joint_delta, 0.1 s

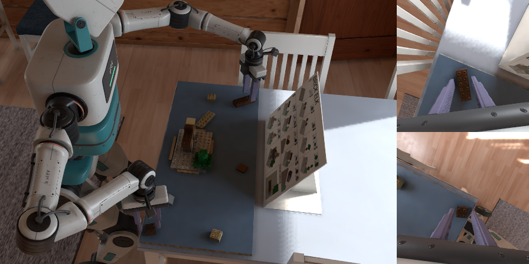R joints 87 89 -106 139 -105 77 -51, 273 -332 53, 0 1 -100, -98 -21 -1, 46. L joints 85 28 -97 48 -87 80 -134, 615 287 53, 0 0 -100, 43 -90 0, 46. Torso joints 303. Base. Camera 438 -1028 1224, -1 68 -73, 100 3 1

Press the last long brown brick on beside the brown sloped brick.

L497504498511495492514500 B500500500
